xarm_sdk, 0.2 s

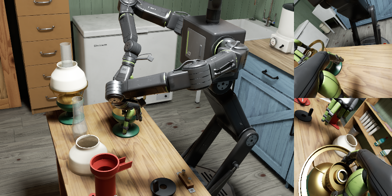R 422 -47 202, -1 1 -100, 72 70 0, 72, tips 15 1 124, 23 88 126, 7 88 126, -10 40 66, -21 39 60. L 481 198 198, 0 0 -100, 76 65 0, 96, tips 15 12 123, 24 -104 125, 7 -106 126, -10 -40 66, -21 -39 60. Base. Camera 879 1259 939, -35 -81 -48, -92 38 4
right.set_servo_cartesian([422.1, -47.0, 202.3, -179.9, -1.0, 134.0])
right.set_gripper_position(634)
right.move_thumb(15.0, 1.4, 124.4)
right.move_index(23.3, 88.2, 125.6)
right.move_middle(6.8, 87.6, 125.5)
right.move_ring(-10.0, 40.4, 65.8)
right.move_little(-21.2, 38.8, 59.9)
left.set_servo_cartesian([480.7, 197.8, 198.2, -179.7, 0.0, 130.8])
left.set_gripper_position(850)
left.move_thumb(14.8, 11.8, 123.0)
left.move_index(23.9, -104.0, 124.9)
left.move_middle(6.6, -105.9, 125.7)
left.move_ring(-9.8, -39.8, 66.2)
left.move_little(-21.2, -38.9, 59.6)
base.move(0.0, 0.0, 0.0)

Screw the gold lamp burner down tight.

right.set_servo_cartesian([421.4, -47.7, 201.3, -179.5, -0.6, 119.0])
right.set_gripper_position(606)
right.move_thumb(14.5, 1.5, 124.4)
right.move_index(23.3, 84.2, 125.6)
right.move_middle(5.8, 87.6, 125.5)
right.move_ring(-10.1, 40.5, 65.0)
right.move_little(-20.9, 38.7, 59.9)
left.set_servo_cartesian([480.9, 198.0, 198.0, -179.7, 0.0, 130.8])
left.move_thumb(14.8, 12.1, 123.6)
left.move_index(24.0, -105.9, 124.7)
left.move_middle(6.5, -106.0, 125.7)
left.move_ring(-9.8, -39.9, 66.3)
left.move_little(-21.0, -38.9, 60.1)
